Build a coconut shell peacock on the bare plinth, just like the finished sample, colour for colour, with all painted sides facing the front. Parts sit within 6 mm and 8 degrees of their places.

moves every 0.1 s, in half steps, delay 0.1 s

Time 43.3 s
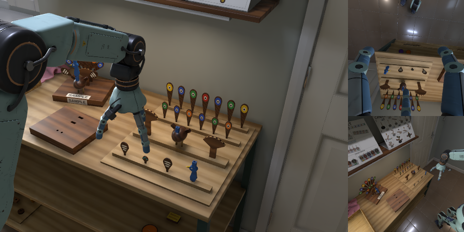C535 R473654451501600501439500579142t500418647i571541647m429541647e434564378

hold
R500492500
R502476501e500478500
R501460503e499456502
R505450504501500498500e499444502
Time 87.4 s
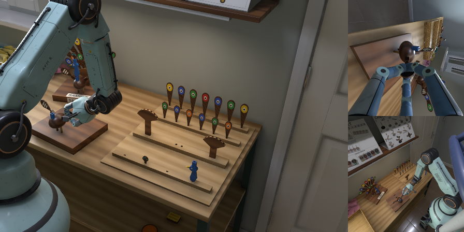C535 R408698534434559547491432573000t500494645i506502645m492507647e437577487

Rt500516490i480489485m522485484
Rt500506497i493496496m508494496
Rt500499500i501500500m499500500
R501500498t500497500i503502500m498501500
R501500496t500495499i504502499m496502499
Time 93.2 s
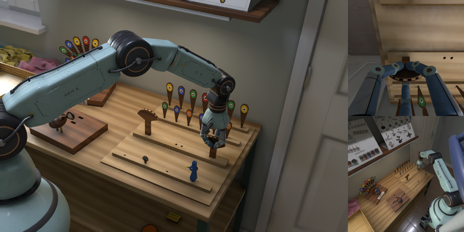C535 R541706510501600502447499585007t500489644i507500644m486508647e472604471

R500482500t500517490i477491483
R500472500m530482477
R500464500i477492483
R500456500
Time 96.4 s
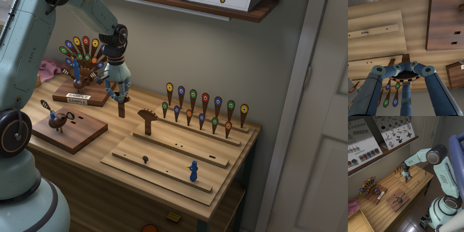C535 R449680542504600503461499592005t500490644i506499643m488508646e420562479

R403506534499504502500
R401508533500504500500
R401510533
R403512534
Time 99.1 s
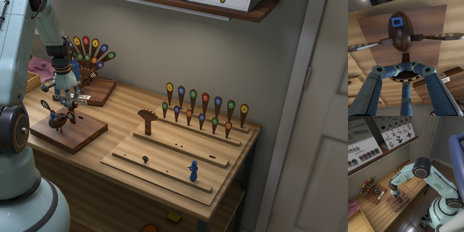C535 R401700558503600504465497593005t500490644i506499643m488508646e400574497

R500504500
R500506500
R500510500
R500512500
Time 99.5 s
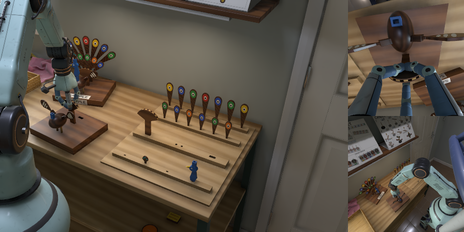C535 R401702558503600504465497593005t500490644i506499643m488508646e400575498

R500512500
R500510500
R500510500
R500510500
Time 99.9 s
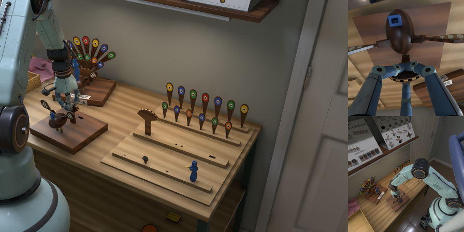C535 R401704558503600504465497593005t500490644i506499643m488508646e400576499

R500508500
R500506500
hold
hold
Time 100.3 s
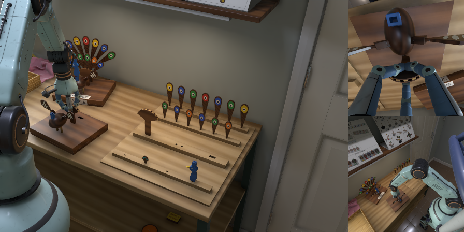C535 R401706558503600504465497593005t500490644i506499643m488508646e400578500

hold
Rt500510495i486495491m516489490
Rt500501499i499499499m502499499
R500498500t500498500i502501500m498501500
R501496498t500496500i503502500m497502500
R508486494t500491501i511507501m493504500
R516474490t500485501i516513502m487507499
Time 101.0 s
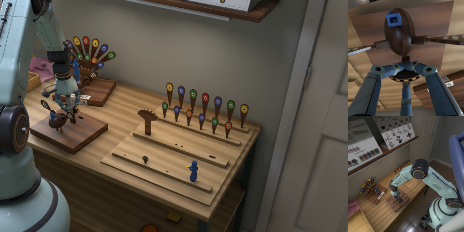C535 R401705558503600504465497593011t500487644i509500644m484510647e400576499

R522464484t500487502i515513503m490505500
R527458481t500491501m494502500
R533456483t500496501
R543456484i502502500
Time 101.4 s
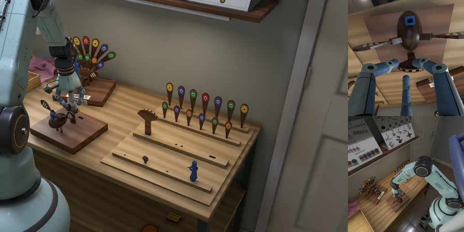C535 R405698555503600504465497593040t500473646i524512646m475515647e402572494

R560456484t500499500
R578456481498498499500
R588460480498494499500
R592464481498492499500
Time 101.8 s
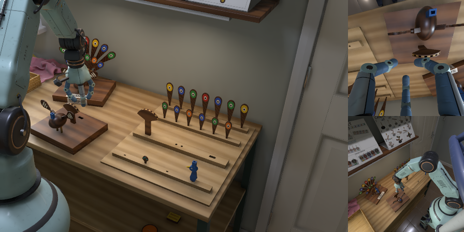C535 R418688551503600504464497593043t500471646i525514646m474515647e408566487

R598470483498490499500
R599478486498488499500
R600484488498488499500
R599488486497488501500
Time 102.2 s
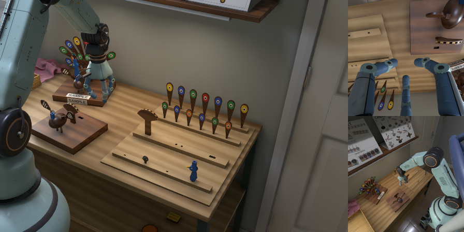C535 R439682548502600503457498590043t500471646i526514646m474515647e417564483

R601494486498488499500
R600498488498490499500
R600506488498492499500
R594516488501494498500
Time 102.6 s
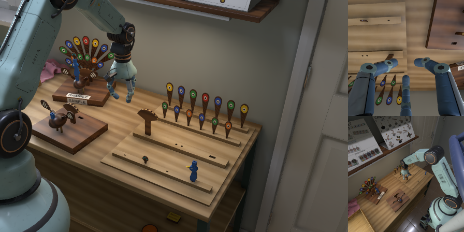C535 R461680545501600502449499586043t500471646i526514646m474515647e427567482

R575528490
R551536493
R526532498
R511522499
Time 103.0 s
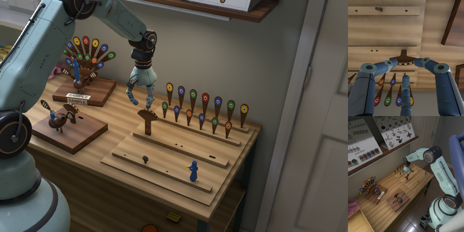C535 R478685542501600502447499585043t500471646i526514646m474515647e436573484

R503510499
R500506500
hold
hold
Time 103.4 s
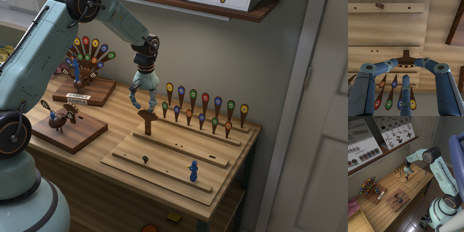C535 R479689542502600502447499585043t500471646i526514646m474515647e437575485

hold
R499506502t500504500i496498500m504498500
R501514503
R501522503t500504500m504498500
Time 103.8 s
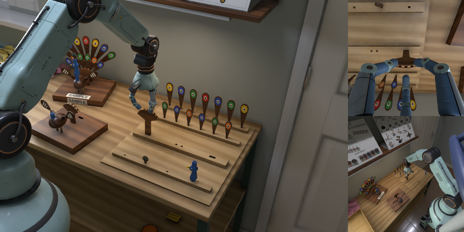C535 R479690543502600502447499585039t500473646i524514646m476514647e437575485

R500528500499500502500t500504500i496498500m504498500
R500532500t500504500i496498500m504498500
R500532500t500504500i496498500m504497500
R500526500t500504500i496498500m504497500
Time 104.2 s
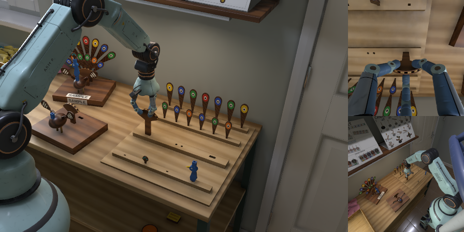C535 R479697543501600502447499585028t500478646i519511646m481511647e439579488

R500522500t500504500i496498500m504497500
R500514500t500504500i496498500m505498500
R500508500t500504500i496498500m505498500
R500506500t500504500i496498500m505498500
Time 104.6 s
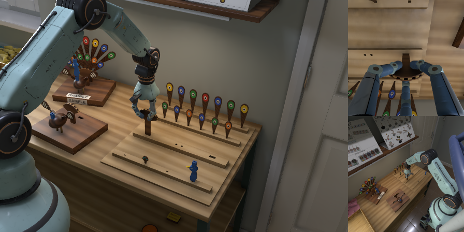C535 R479700543501600502447499585019t500483646i515509646m485509647e440581489

R500502500t500504500i496498500m501500500
Rt500499500i496498500
Ri495497500
Ri495497500m501499499
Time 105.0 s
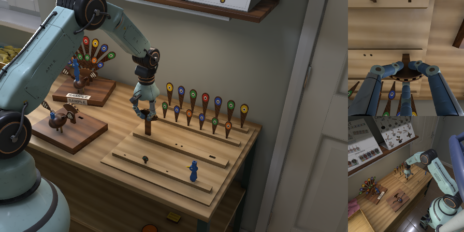C535 R479700543501600502447499585015t500484647i512506647m485509648e440581489

Rt500504499i494497497m507496497
R500496500t500514494i485492490m518489490
R500490500t500521489i476487481m528484481
R500482500t500520488i475488480m530483478
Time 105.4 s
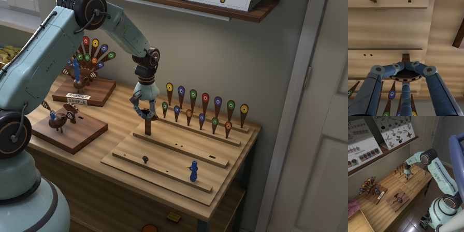C535 R479699543501600502447499585006t500490644i506500644m487508647e440581488

R500472500t500518489i477492483m530482477
R500462500i478493484
R498456499
R500464500i477492483m528481478
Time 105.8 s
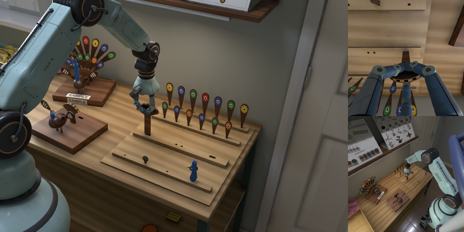C535 R479693543501600502447499585005t500491644i506499643m488509647e439578487

R500474500
hold
R500496500i477492483
hold
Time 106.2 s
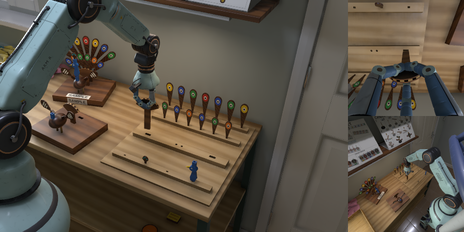C535 R479689543501600502447499585005t500490644i506499643m488509647e437575485

hold
R496486501
R488470505
R467458510
R446456518
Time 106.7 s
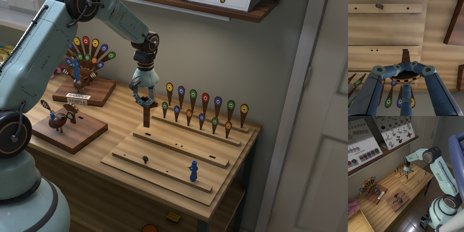C535 R478685543501600502447499585005t500490644i507499643m488509647e436573484

R427462525500504500500
R415476529500508500500
R408486531500510500500
R405490533502512501500
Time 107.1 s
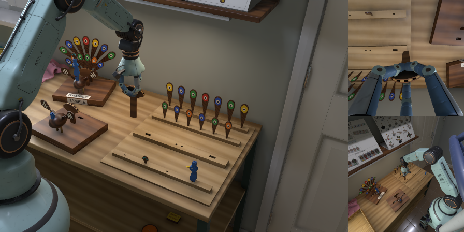C535 R460677549502600502450499587005t500490644i507499643m488509647e425567484

R404494532502512501500
R405498533502512501500
R405502533502512501500
R405504533502512501500
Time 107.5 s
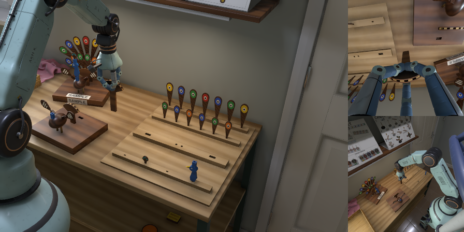C535 R440676556502600503459498591005t500490644i507499643m488509647e415566486

R406508531502512501500
R406514531502512501500
R410522530502510501500
R419532529502506501500
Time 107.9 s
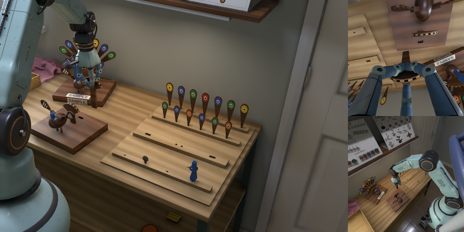C535 R421678562503600504466497594005t500490644i507499643m488509647e409567489

R438540522
R460542512
R479534506502500501500
R494522500
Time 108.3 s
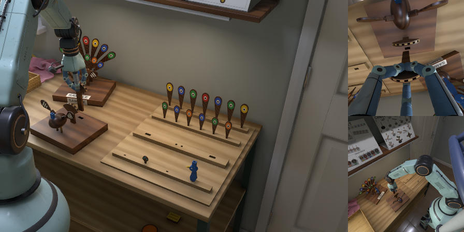C535 R407687567503600504469497595005t500490644i507499643m488509647e402573496

R500510500
R500504500
hold
hold
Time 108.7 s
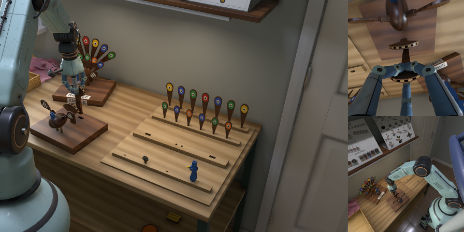C535 R406689567503600505469496595005t500490644i507499643m488509647e402573496

hold
R500502500
R500508500
R500512500
R500512500
R500510500498502499500
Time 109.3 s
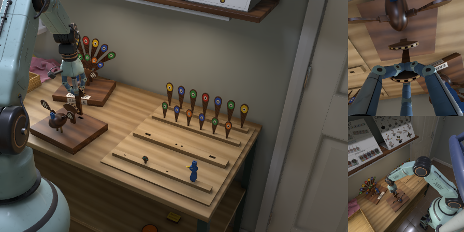C535 R406691567503600505469496595005t500490644i507499643m488509647e402574497

R500510500
R499510502
R500510500
R500508500
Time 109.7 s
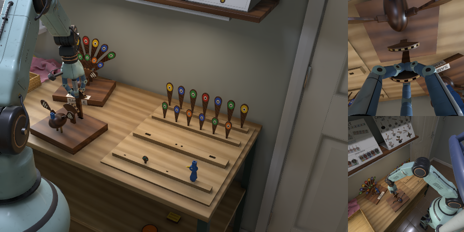C535 R406693567503600504470497595005t500490644i507499643m488509647e402576498

R500506500
R500506500
R500506500
R500508500
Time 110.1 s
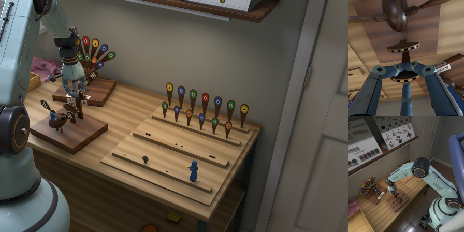C535 R406695567503600504470497595005t500490644i507499643m488509647e402577499

R500508500
R500510500
R500512500
R500512500
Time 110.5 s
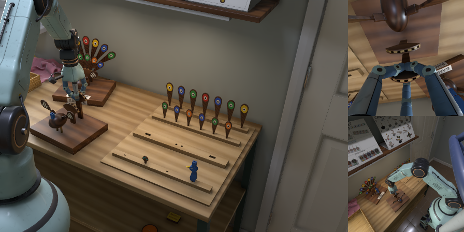C535 R406697567503600504470497595005t500490644i507499643m488509647e403577500

R500510500
R501510498
R501508498
R500506500
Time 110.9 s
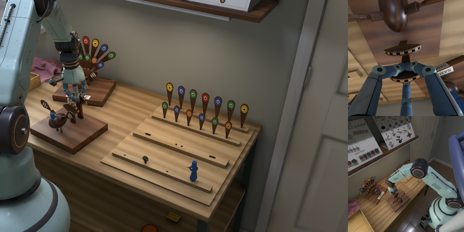C535 R407699567503600504470497595005t500490644i507499643m488509647e403579500

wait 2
Rt500516491i479492485m525482481
Rt500507496i490496494m512491493
R501500498t500499500i501500500m499500500
R501498498t500498500i502501500m498501500
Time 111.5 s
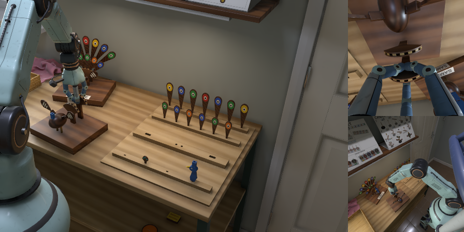C535 R407700567503600504470497595007t500489645i507499643m488509647e403579501

R508486494t500496500i504502500m497502500
R516474490t500489500i512509501m491505499
R523462486t500489501i514512502m489504499
R526458485t500490502i511511503m493502500
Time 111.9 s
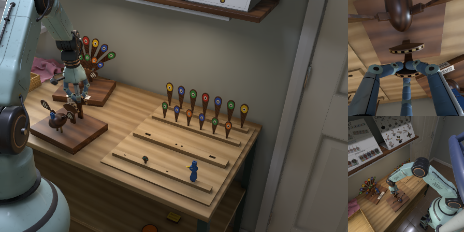C535 R409696566503600504470497595020t500482645i514503644m482512647e403577499

R526462485i506507502
R531472489
R551474491
R570478491498496499500t500499500
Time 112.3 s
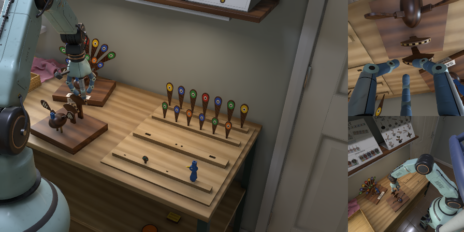C535 R415688563503600504470497595035t500475647i522512646m477514647e406571494

R590486495497494501500
R601496499497492501500
R605504500497490501500
R605508500497488501500
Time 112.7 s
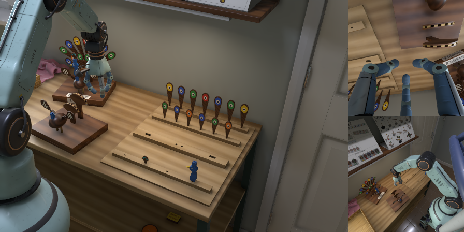C535 R439686562502600503464498593036t500474647i522512646m477514647e418573493

R601512501498488499500
R602512502498488499500
R602512503498490499500
R602514503498490499500
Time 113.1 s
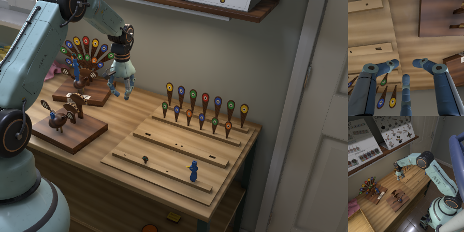C535 R458688562501600501456499590036t500474647i522512646m477514647e426578494

R603516500499488502500
R601516499499488502500
R604516498498490499500
R600518497498492499500
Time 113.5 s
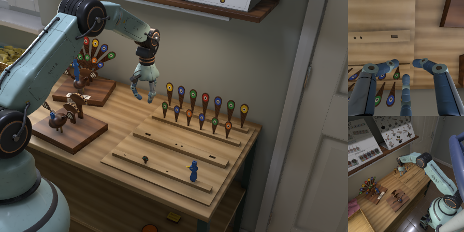C535 R483692562500600499448500586036t500474646i522512646m477514647e441593496

R583516495
R566512496501498498500
R545506498
R526504498
